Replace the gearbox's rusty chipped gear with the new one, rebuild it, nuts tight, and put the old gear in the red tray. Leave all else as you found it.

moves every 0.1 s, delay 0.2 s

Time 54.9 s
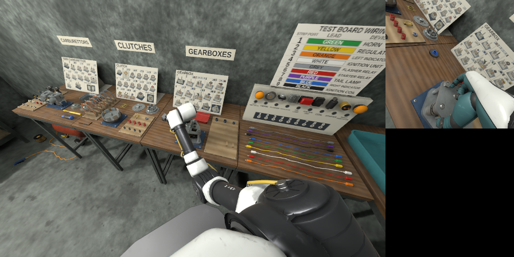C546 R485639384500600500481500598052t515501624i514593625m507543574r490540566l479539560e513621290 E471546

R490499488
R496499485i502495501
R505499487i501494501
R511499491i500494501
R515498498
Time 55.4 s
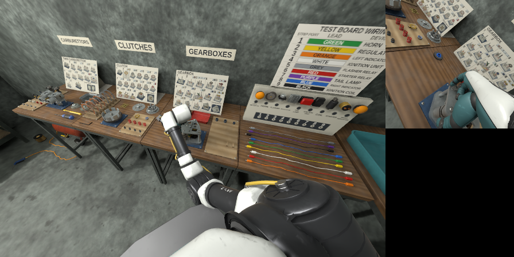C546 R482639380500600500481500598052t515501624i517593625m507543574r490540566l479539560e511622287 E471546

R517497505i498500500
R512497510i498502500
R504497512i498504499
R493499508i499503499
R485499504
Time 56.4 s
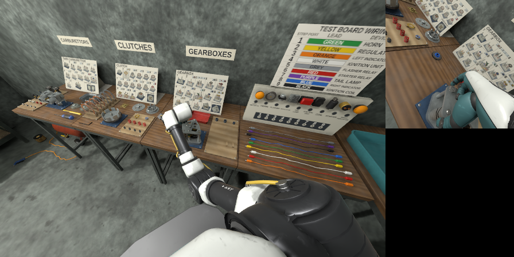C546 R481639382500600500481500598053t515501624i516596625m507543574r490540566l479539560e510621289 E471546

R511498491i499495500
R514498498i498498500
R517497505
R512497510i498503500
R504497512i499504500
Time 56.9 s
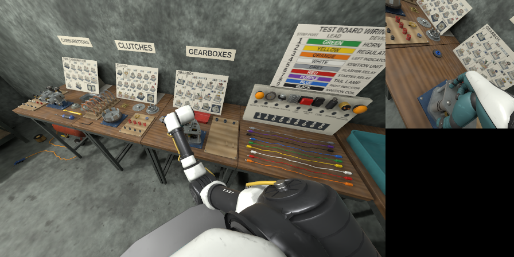C546 R487639380500600500481500598049t515501624i515588626m507543574r490540566l479539560e514623288 E471546

R493499508i500503500
R485499504
R485499501
hold
Ri501496500
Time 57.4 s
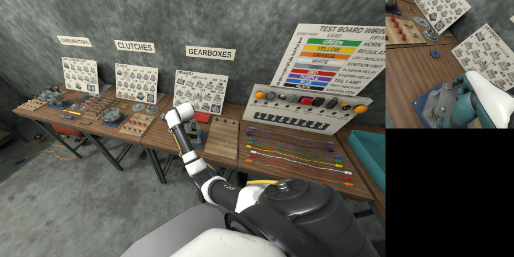C546 R483639384500600500481500598053t515501624i514596625m507543574r490540566l479539560e512621290 E471546

Ri501495500
hold
Ri501494501
Ri501494501
R499497498i501493501
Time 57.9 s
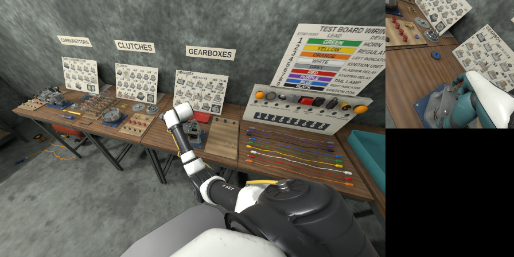C546 R483639384500600500481500598053t515501624i515595625m507543574r490540566l479539560e512621290 E471546

R499491501
R500486504500499500500i500493501
R506485506500496500500i500494501
R513490507500492500500i499499500
R522494510500487500500i499503500
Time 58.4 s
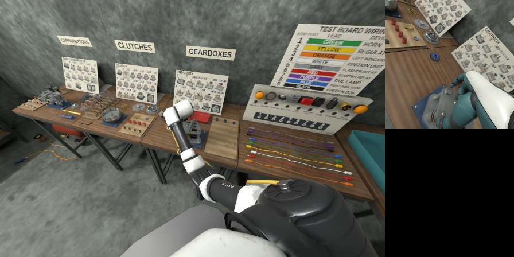C546 R484635386500600500479500598050t515501624i516588626m507543574r490540566l479539560e513619294 E471546

R528497512500483500500i499504499
R532498514500481500500i500503500
R532498514500481500500
R531498513500482500500i500501500
R528499511500483501500
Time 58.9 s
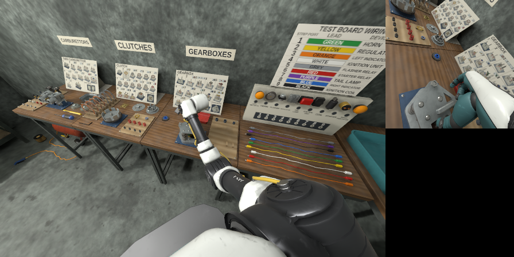C546 R500635394501600500449501586051t515501624i515592626m507543574r490540566l479539560e531617302 E471546

R522504509501487501500
R515509505501491500500
R510512498
R506509493500498500500
R501504488
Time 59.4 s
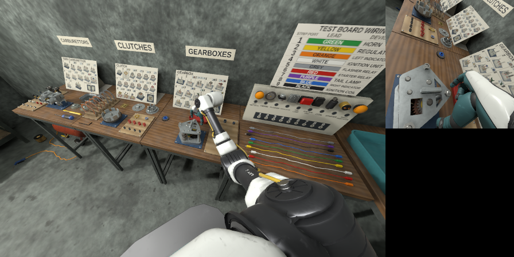C546 R509638397500600500435500576052t515501624i515592625m507543574r490540566l479539560e543614306 E471546

R498500486
R500500486i501496501
R506499489
R512499494i500494501
R514498501
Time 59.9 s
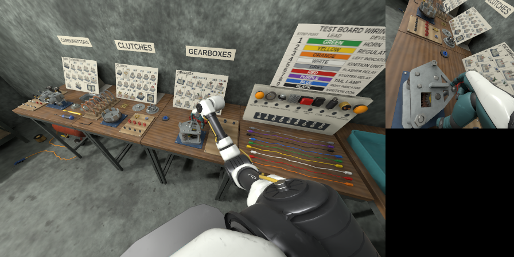C546 R510640392500600500434500575053t515501624i516595625m507543574r490540566l479539560e548617302 E471546

R514497510i498496500
R512496516i497498500
R503497516i497503499
R493499510500501500500i499504499
R485499501
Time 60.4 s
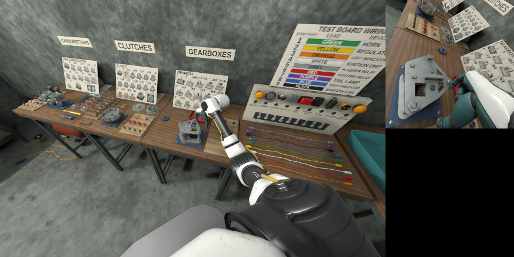C546 R515639396500600500434500575050t515501624i515589626m507543574r490540566l479539560e550614305 E471546

R483499493
R486498487i501502500
R491498484
R499499485i503496501
R506500488i502495502
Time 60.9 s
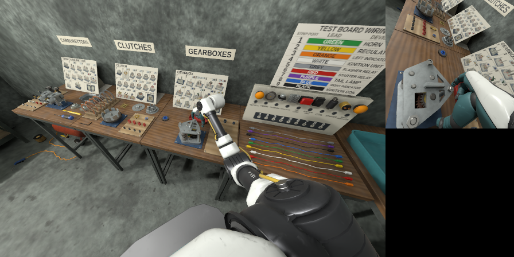C546 R509639394500600500435500576054t515501624i514597624m507543574r490540566l479539560e546616303 E471546

R512499495i501495501
R514499502i500494501
R514498510i499494501
R513497515i497496500
R507497517i495501500
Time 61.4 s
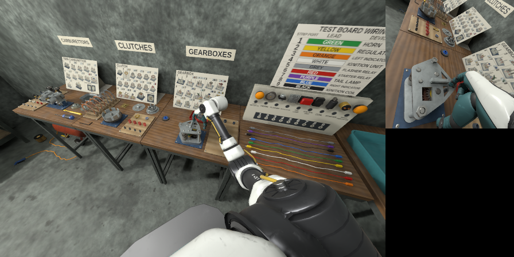C546 R514639394500600500433500575048t515501624i520585627m507543574r490540566l479539560e551616304 E471546

R495499512i497505499
R485499502i498504499
R482499494
R487498493
Ri502501500
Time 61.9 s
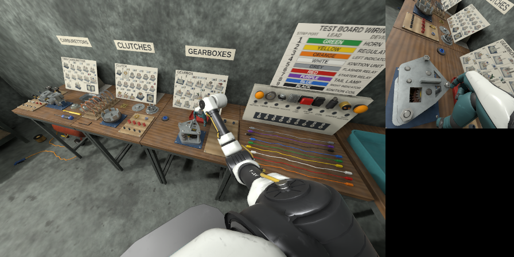C546 R510640396500600500435500576052t515501624i513594625m507543574r490540566l479539560e546614305 E471546

Ri503498501
hold
Ri502496501
R498499495i502495501
R495498489i501494501
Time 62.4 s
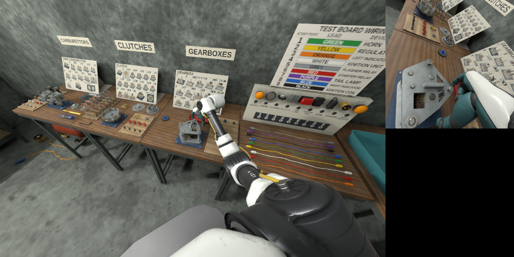C546 R510640396500600500435500576053t515501624i515596625m507543574r490540566l479539560e545615305 E471546

R497498485
R503498486i501493501
R510498491i500494501
R514499498
R514498506
